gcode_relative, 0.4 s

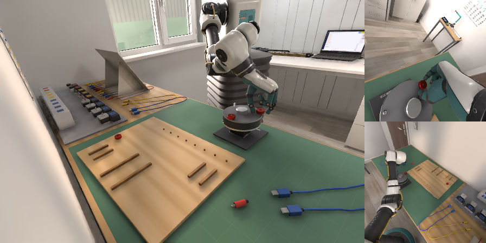R 605 -211 106, 0 -1 -100, 49 87 -1, 17, tips 14 25 124, 15 70 126, 6 44 74, -10 41 66, -21 39 60. Base. Camera 1103 -545 387, -87 13 -48, 19 98 -9

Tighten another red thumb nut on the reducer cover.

G91 G1 X0.7 Y0.0 Z-0.3 A0.2 B-0.1 C27.2 S16.4
